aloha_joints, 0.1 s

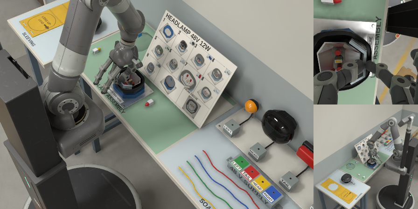R joints 18 17 35 133 -21 54 -169, 356 94 85, -25 2 -97, -96 7 25, 0, tips 0 -15 175, 30 96 176, 0 8 177, -30 95 176. Torso joints 734. Camera -305 -864 1322, 43 47 -77, 75 -66 1
[0.323, 0.299, 0.608, 2.329, -0.365, 0.946, -2.945, 0.00, 0.000, -0.015, 0.175, 0.030, 0.096, 0.176, 0.000, 0.008, 0.177, -0.030, 0.095, 0.176, 0.734]

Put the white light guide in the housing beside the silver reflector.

[0.321, 0.302, 0.607, 2.329, -0.366, 0.942, -2.942, 0.00, 0.000, -0.016, 0.175, 0.030, 0.096, 0.176, 0.000, 0.007, 0.177, -0.030, 0.095, 0.176, 0.734]
